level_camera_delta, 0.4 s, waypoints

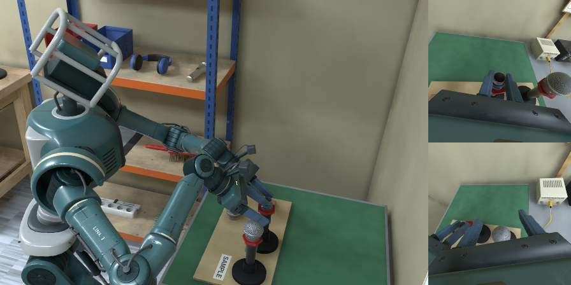R 147 757 918, 79 62 3, 3 0 -100, 80. L 182 832 1061, 75 54 -38, -46 1 -89, 25. Base. Camera 1016, 2 52 85, 100 -3 0

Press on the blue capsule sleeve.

R500500500 L500497500501500502489 B500500500
